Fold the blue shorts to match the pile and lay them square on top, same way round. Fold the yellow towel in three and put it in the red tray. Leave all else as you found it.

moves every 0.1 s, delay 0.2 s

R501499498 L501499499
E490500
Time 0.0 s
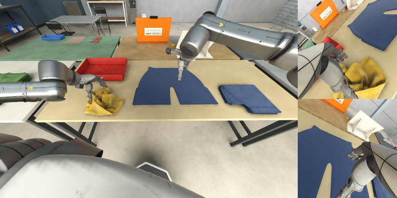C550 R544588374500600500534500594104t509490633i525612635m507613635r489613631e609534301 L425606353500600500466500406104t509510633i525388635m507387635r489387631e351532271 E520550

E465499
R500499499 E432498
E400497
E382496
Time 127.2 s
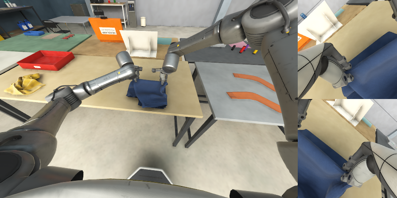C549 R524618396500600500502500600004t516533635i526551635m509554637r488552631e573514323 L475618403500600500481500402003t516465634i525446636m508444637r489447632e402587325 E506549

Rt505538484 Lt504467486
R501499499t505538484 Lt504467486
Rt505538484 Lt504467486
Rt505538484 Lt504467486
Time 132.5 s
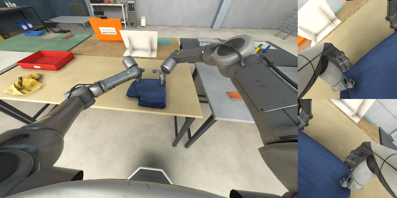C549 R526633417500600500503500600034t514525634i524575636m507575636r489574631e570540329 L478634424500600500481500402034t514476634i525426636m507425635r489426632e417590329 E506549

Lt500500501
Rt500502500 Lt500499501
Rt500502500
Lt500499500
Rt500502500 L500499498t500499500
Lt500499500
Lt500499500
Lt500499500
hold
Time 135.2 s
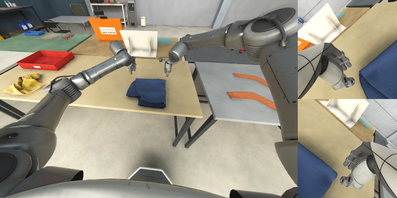C549 R534611414500600500501500600030t515528634i524574636m506574635r489574631e580523324 L466611421500600500475500403030t515472635i525426636m507426635r489426632e404578329 E506549

L501498498
hold
hold
hold
R507493483502497500500 L490493486502504500500
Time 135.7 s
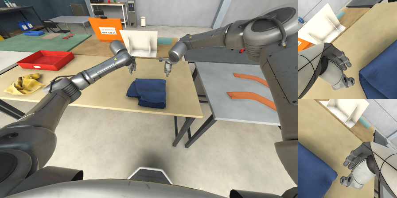C549 R534611414500600500501500600030t515528634i524574636m506574635r489574631e580522324 L467611421500600500475500403030t515472635i525426636m507426635r489426632e404578329 E506549

R513488468504494500500 L479488472504507500500
R515484458505493499500 L473485463505509500500
R512485457504493499500 L475486461504509500500
R511488458504493499500 L477489462503509500500
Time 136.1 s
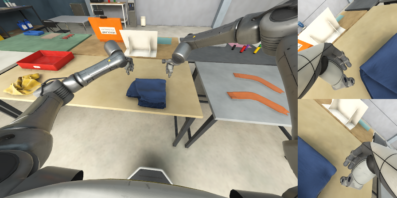C549 R537608406500600504496496600030t515528634i524574636m506574635r489574631e585516321 L461608414500600504469504405030t515472635i525426636m507426635r489426632e396579325 E506549

R509491460503494499500 L480491463503509500500e465494474
R506492459503495499500 L484492462503508500500e466491473
R503492458502495499500 L485492460502507500500e471493474
R501493456501495499500 L486493459501506500500e473494473
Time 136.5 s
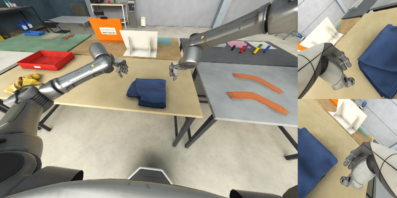C549 R541604390501599510487490599030t515528634i524574636m506574635r489574631e593504313 L452604400501599510457509410030t515472635i525426636m507426635r489426632e380578314 E506549

R501494456501496499500 L487493458501506501500e474491473
R501495456501497499500 L489494458501506501500e475489472
R500495455501497500500 L490495457501506501500e476487471
R498496455501496500500 L491496456501506500500
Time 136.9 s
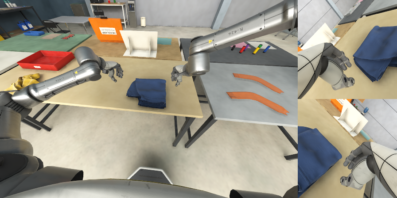C549 R541601371501599514480487597030t515528634i524574636m506574635r489574631e602498305 L446601382501599513449512415030t515472635i525426636m507426635r489426632e365573299 E506549

R498498457501496499500 L493497457501505500500
R498498473 L496497472500503500500
R500499489 L499499489
hold
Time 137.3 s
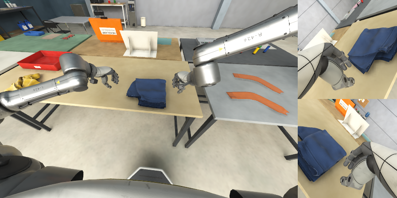C549 R540600356501599516476485596030t515528634i524574636m506574635r489574631e608497301 L443600367502599516443514419030t515472635i525426636m507426635r489426632e356568288 E506549

hold
L501499498
hold
B500501500
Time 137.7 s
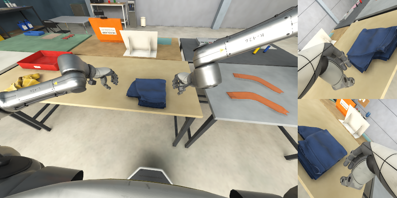C549 R540600355501599515476486596030t515528634i524574636m506574635r489574631e608496300 L443600366502599515443513419030t515472635i525426636m507426635r489426632e356568287 E506549

B500504500
B501508500
B502513500
B502518500
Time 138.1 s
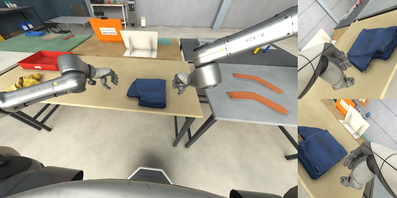C549 R540600356501599515476486596030t515528634i524574636m506574635r489574631e607496300 L443600366502599515443513419030t515472635i525426636m507426635r489426632e356568288 E506549

B502523500
B503528500
B504532500
B504536500
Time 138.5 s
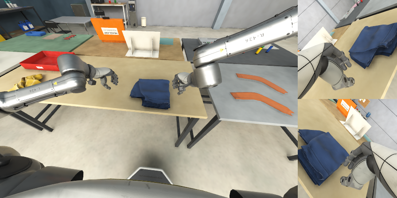C549 R540600356501599515476486596030t515528634i524574636m506574635r489574631e609496300 L443600366502599515443513419030t515472635i525426636m507426635r489426632e357568287 E506549

B504540500
B505544500
B506548500
B506551500
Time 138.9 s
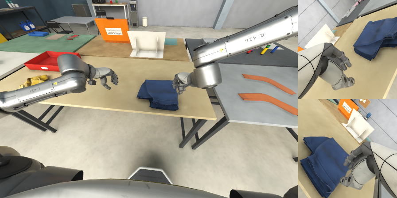C549 R540600356501599515476486596030t515528634i524574636m506574635r489574631e609496300 L443600366502599515443513419030t515472635i525426636m507426635r489426632e358568287 E506549

B506555499
B506558499
B507561500
B507564500
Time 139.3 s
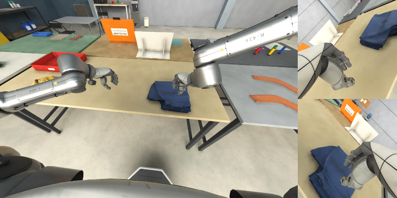C549 R540600356501599515476486596030t515528634i524574636m506574635r489574631e607496300 L443600366502599515443513419030t515472635i525426636m507426635r489426632e356568287 E506549

B507566500
B507569500
B508571500
B508573500
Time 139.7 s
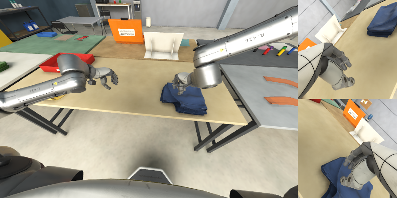C549 R540600356501599515476486596030t515528634i524574636m506574635r489574631e611496299 L443600366502599515443513419030t515472635i525426636m507426635r489426632e360568287 E506549

B508574500
B508575500
B509576500
B509577500
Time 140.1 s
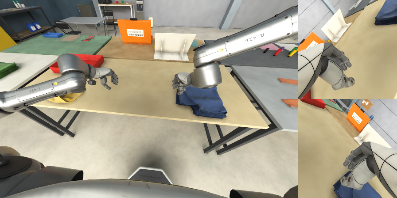C549 R540600356501599515476486596030t515528634i524574636m506574635r489574631e608496300 L443600366502599515443513419030t515472635i525426636m507426635r489426632e356568287 E506549

B509577500
B508577500
B508577500
B508577499
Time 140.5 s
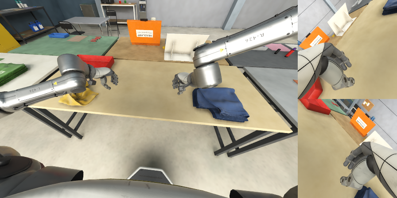C549 R540600355501599515476486596030t515528634i524574636m506574635r489574631e608496300 L443600366502599515443513419030t515472635i525426636m507426635r489426632e356568287 E506549

B509576500
B509574500
B508572500
B508571499
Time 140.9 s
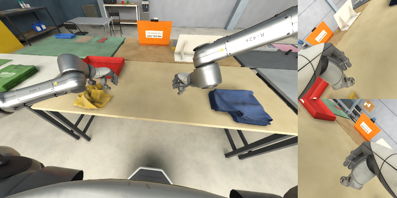C549 R540600356502599515476486596030t515528634i524574636m506574635r489574631e608496300 L443600366502599515443513419030t515472635i525426636m507426635r489426632e357568288 E506549

B508569500
B507567500
B507564500
B507562500
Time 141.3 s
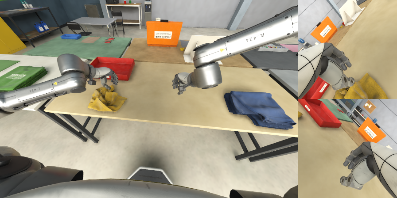C549 R540600355501599515476486596030t515528634i524574636m506574635r489574631e608496300 L443600366502599515443513419030t515472635i525426636m507426635r489426632e357568287 E506549

B507560500
B506556500
B506553500
B505548500
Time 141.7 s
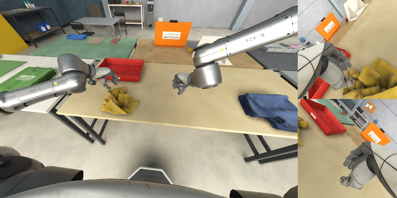C549 R540600355501599515476486596030t515528634i524574636m506574635r489574631e608496300 L443600366502599515443513419030t515472635i525426636m507426635r489426632e356568287 E506549

B505544500
B504541500
B504537500
B504533499
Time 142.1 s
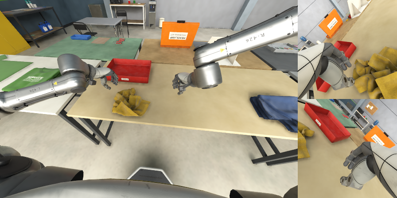C549 R540600355502599515476486596030t515528634i524574636m506574635r489574631e610496300 L443600366502599515443513419030t515472635i525426636m507426635r489426632e359568287 E506549

B503528500
B502524500
B502519500
B502514500
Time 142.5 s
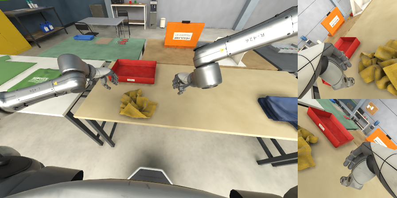C549 R540600355502599515476486596030t515528634i524574636m506574635r489574631e608496300 L443600366502599514443513419030t515472635i525426636m507426635r489426632e357568287 E506549

B501509500
B501505500
hold
hold
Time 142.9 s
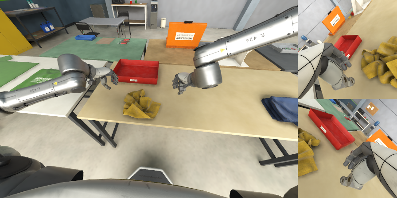C549 R540600355502599515476486596030t515528634i524574636m506574635r489574631e608496300 L443600366502599515443513419030t515472635i525426636m507426635r489426632e357568287 E506549

R500501499500499500500t500499500r500501500 L502500499
R494507502498494500500t499496500i501504500m500504500r500504500 L508502497498501500500t500503500i500497500m500497500r500497500
R488514505496488499500t499495500m500505500r500505500 L514506495496501501500t499504500i500496500m500496500r500496500
R485519507495484499500 L518508494495502501500m500496500
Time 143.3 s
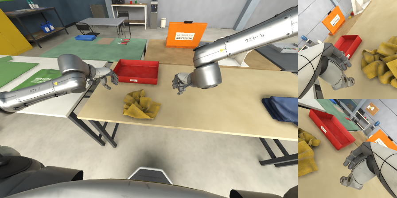C549 R540600356501599515474486596031t515527634i524574636m506574635r489575631e607496300 L444600366502599514443513419030t515472635i525426636m507426635r489426632e356568288 E506549

R485520507495483500500 L519508494496502501500
R486520506495484500500 L519508494496502501500
R486519505495484500500 L519509493495502501500
R486519505495484500500e458494517 L519509493495502500500
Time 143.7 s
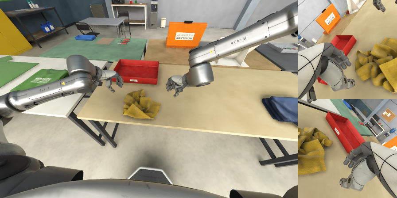C549 R534608358500600508454493588039t514523634i525578636m506579635r489579631e602498305 L451604364501600508441507420038t514476635i525422636m507422635r489422632e360571293 E506549

R487519505496484500500e448492517 L519510494495501500500
R488519505498484501500e454498516 L519510494496501501500
R489520503500484501500 L520510494497501502500
R490521502501484502500 L521510494497500502500
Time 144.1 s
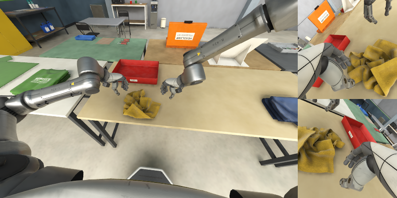C549 R528616361500600501435499576040t514523634i525578636m506579635r489579631e587496312 L458608361500600501439501421038t514476635i525422636m507422635r489422632e365575299 E506549

R490521502501484503500e486521515 L522511494497500502500
R490521502502483503500 L521511494497500502500
R490521502502483503500 L520512494497500502500
R490521502502484502500 L520512494498500502500
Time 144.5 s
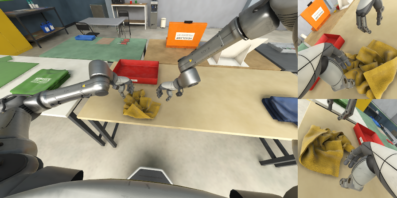C549 R523625362497600501419496558040t514523634i525578636m506579635r489579631e578501317 L466613359497600496439495421038t514476635i525422636m507422635r489422632e371580305 E506549

R492520501502485502500 L520512494498500502500
R495512500501490502500 L513507495498500502500
R499504499 L506502497
hold
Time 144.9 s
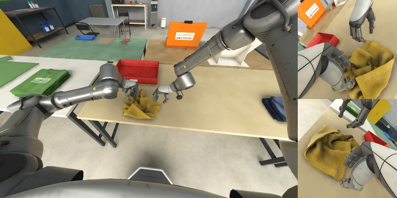C549 R519634363493600503408493538040t514523634i525578636m506579635r489579631e574510322 L474619357494600492439490421038t514476635i525422636m507422635r489422632e379585310 E506549

hold
hold
hold
R501500501 L501500500
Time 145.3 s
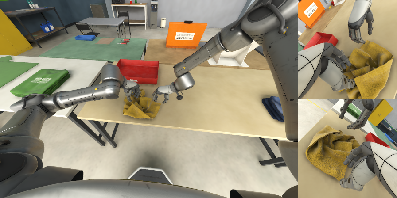C549 R518634363493600503407492537040t514523634i525578636m506579635r489579631e574512323 L474619357494599492439490421038t514476635i525422636m507422635r489422632e380585311 E506549

R501500501 L500500501
R501500500
hold
L501499499
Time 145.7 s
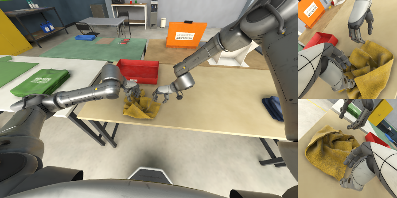C549 R518635364493600502407492537040t514523634i525578636m506579635r489579631e573512323 L474619357494599492439490421038t514476635i525422636m507422635r489422632e380585311 E506549

hold
L501499499501498500500
R500500499 L499500498502493499500
R500500499501500500500 L498501497502488499500
R500501499 L498501497502486499500
R500501499500499500500 L499503498502487500500
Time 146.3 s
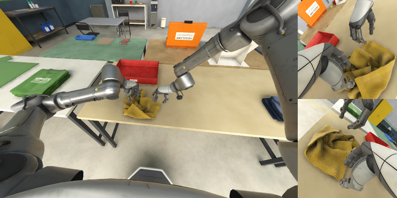C549 R518635364493600502407492537040t514523634i525578636m506579635r489579631e573512323 L474619357494600493442491419038t514476635i525422636m507422635r489422632e380586311 E506549

R500502499500499500500 L499504498502487500500
R500502499 L498505498502487500500
R500503499 L498505497502486500500
R500503499500499500500 L499506497502486500500
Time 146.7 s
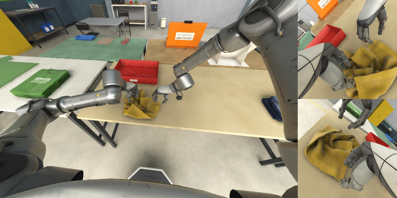C549 R518636364493600503407492536040t514523634i525578636m506579635r489579631e573513324 L473620357497600495459494409038t514476635i525422636m507422635r489422632e382591310 E506549

R500503498 L499507498502487499500
R501504498 L499508498502487499500
R501504499 L499508498502487500500
R501504499501499500500 L500508498502487500500
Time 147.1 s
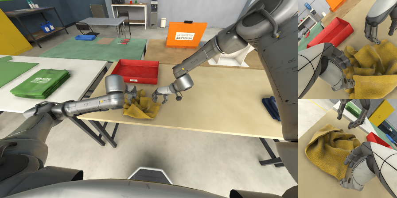C549 R518637364493600503407492535040t514523634i525578636m506579635r489579631e573515324 L472623356499600497478497403038t514476635i525422636m507422635r489422632e385596308 E506549

R500504499 L499508498502487500500
R500504499 L499510498502488500500
R500505499 L499513498501490501500
R501506499 L500515498500491501500
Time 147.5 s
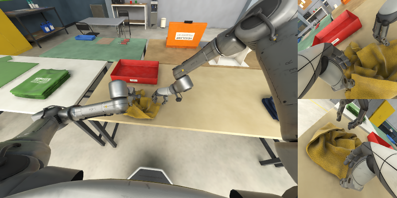C549 R518639364493600503406492534040t514523634i525578636m506579635r489579631e573517325 L471627356500600499496499400038t514476635i525422636m507422635r489422632e388602307 E506549

R501507499 L500517499500491500500e507509497
R501506499 L500515499500493500500
R500503498 L500508499
hold
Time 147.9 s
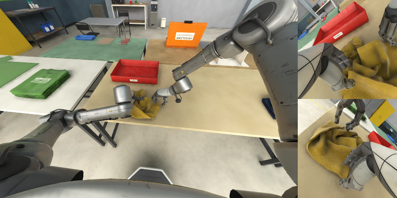C549 R518642364493600503406492534040t514523634i525578636m506579635r489579631e574519325 L471633356500600500511500401038t514476635i525422636m507422635r489422632e392607306 E506549

hold
hold
hold
hold
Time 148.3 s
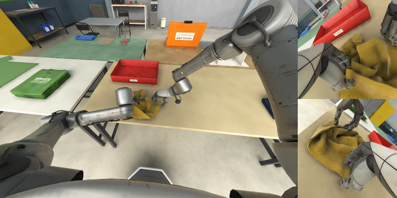C549 R518643364493600503406492534040t514523634i525578636m506579635r489579631e574520326 L471636356500600500513500401038t514476635i525422636m507422635r489422632e392608305 E506549

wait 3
R500500498
R500501498
hold
R501500499
R501501499
hold
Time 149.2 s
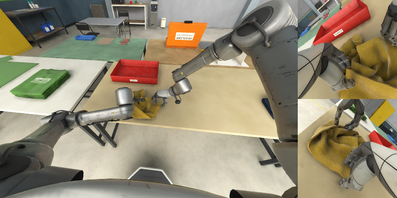C549 R518644364493600503406492534040t514523634i525578636m506579635r489579631e574521326 L471636356500600500513500401038t514476635i525422636m507422635r489422632e392608305 E506549

R500501499
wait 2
L500499498t501496500i500502500m500501500r500502500
L501499497t501493500i500505500m500505500r500505500
L501499496i500506500r500506500
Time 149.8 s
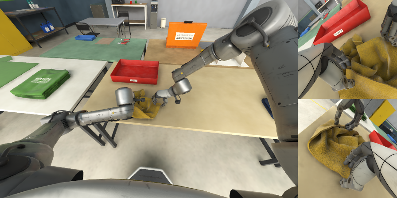C549 R518644364493600503406492534040t514523634i525578636m506579635r489579631e574521326 L471636356500600500513500401038t514476635i525422636m507422635r489422632e392608305 E506549

L501499496t501494500i500506500m500505500r500506500
L501499496t501495500i500506500m500505500r500506500
L501499497t501496500i500506500m500505500r500506500
Ri499501499 L501499497t501495500i500506500m500505500r500506500
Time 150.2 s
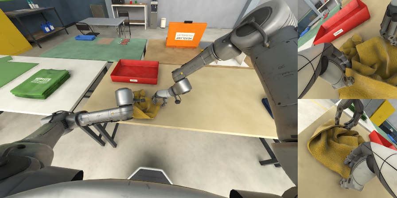C549 R518644364493600503406492534040t514523634i525578636m506579635r489579631e574521326 L471636355500600500513500401026t515469635i525428636m507427635r489428632e392608305 E506549

L501499496t501495500i500506500m500505500r500506500
L501499496t501495500i500506500m500505500r500506500
L501499497t501495500i500506500m500505500r500506500
Rt500500501i500500501 L501500497t501495500i500506500m500505500r500506500
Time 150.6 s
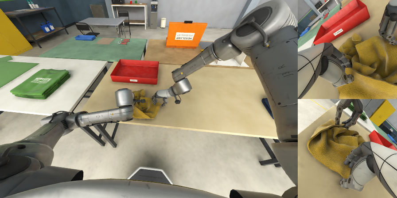C549 R518644364493600503406492534040t514523634i524579635m506579635r489579631e574521326 L471635354500600500513500401012t516463635i525436636m507434635r489436632e392609305 E506549

L500500496t501495500i500507500m500505500r500506500
L500499497t501495500i500507499m500505500r500506500
Lt501494500i500508498m500506500r500506499
Lt501492500i499507498m500506500
